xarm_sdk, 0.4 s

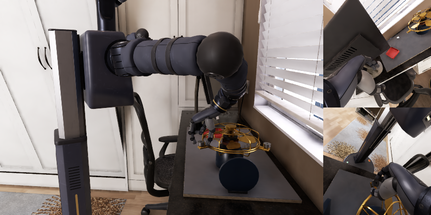R 333 -286 143, 0 0 -100, -68 73 0, 18, tips 16 24 124, 15 70 125, 6 43 72, -10 40 63, -22 40 56. L 422 239 360, -1 1 -100, -87 50 1, 56, tips 15 -11 124, 23 -83 125, 7 -82 125, -10 -40 66, -21 -39 60. Base. Camera -117 -932 454, 41 89 -23, 91 -42 -2
right.set_servo_cartesian([332.6, -285.6, 142.8, 180.0, 0.1, -137.0])
right.set_gripper_position(162)
right.move_thumb(15.7, 23.7, 123.8)
right.move_index(15.2, 70.4, 125.4)
right.move_middle(6.4, 43.4, 72.0)
right.move_ring(-10.0, 40.5, 62.9)
right.move_little(-22.1, 40.1, 56.3)
left.set_servo_cartesian([421.6, 238.9, 360.4, 179.4, 0.3, -119.9])
left.set_gripper_position(496)
left.move_thumb(15.3, -11.4, 124.3)
left.move_index(23.4, -82.5, 125.4)
left.move_middle(6.8, -82.4, 125.1)
left.move_ring(-9.7, -40.2, 66.1)
left.move_little(-21.2, -39.2, 59.7)
base.move(0.0, 0.0, 0.0)

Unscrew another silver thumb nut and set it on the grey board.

right.set_servo_cartesian([332.1, -286.2, 142.5, 180.0, 0.1, -185.0])
right.set_gripper_position(161)
right.move_thumb(16.1, 23.8, 123.9)
right.move_index(15.2, 70.2, 125.3)
right.move_middle(6.4, 43.4, 74.0)
right.move_ring(-10.0, 40.5, 64.9)
right.move_little(-21.8, 39.6, 58.0)
left.set_servo_cartesian([421.4, 239.2, 359.9, 179.4, 0.3, -119.9])
left.set_gripper_position(499)
left.move_thumb(15.5, -11.8, 124.3)
left.move_index(23.4, -82.7, 125.4)
left.move_middle(6.8, -82.6, 125.1)
left.move_ring(-9.7, -40.2, 66.7)
left.move_little(-20.6, -38.8, 59.9)
